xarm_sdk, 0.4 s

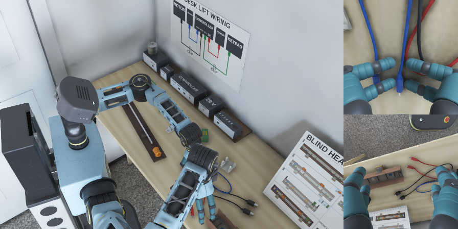R 355 -316 198, 0 0 -100, -1 100 0, 112, tips 19 -66 131, 19 66 131, -19 66 131, -19 -66 131. L 478 -68 -7, 18 -1 -98, -96 -21 -17, 14, tips 19 14 107, 19 -15 109, -19 -15 109, -19 14 107. Base. Camera 87 -782 1142, 25 65 -72, 93 -36 0
right.set_servo_cartesian([354.9, -316.0, 198.4, 179.8, 0.0, -179.5])
right.set_gripper_position(850)
right.move_thumb(18.6, -65.9, 131.1)
right.move_index(18.6, 65.8, 131.2)
right.move_middle(-18.6, 65.8, 131.2)
right.move_ring(-18.6, -65.7, 131.2)
left.set_servo_cartesian([477.8, -67.6, -7.0, -170.1, -2.8, -78.0])
left.set_gripper_position(103)
left.move_thumb(18.6, 14.4, 107.4)
left.move_index(18.6, -15.4, 109.3)
left.move_middle(-18.6, -15.4, 109.4)
left.move_ring(-18.6, 13.7, 106.5)
base.move(0.0, 0.0, 0.0)

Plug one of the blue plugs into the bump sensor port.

right.set_servo_cartesian([355.8, -316.0, 198.3, 179.8, -0.1, -179.5])
right.move_index(18.6, 65.7, 131.2)
right.move_middle(-18.6, 65.7, 131.2)
left.set_servo_cartesian([479.8, -67.0, -10.8, -170.0, -2.8, -78.0])
left.set_gripper_position(17)
left.move_thumb(18.6, 9.1, 109.1)
left.move_index(18.6, -8.0, 109.3)
left.move_middle(-18.6, -11.0, 109.1)
left.move_ring(-18.6, 11.9, 109.2)
base.move(0.1, 0.0, 0.0)
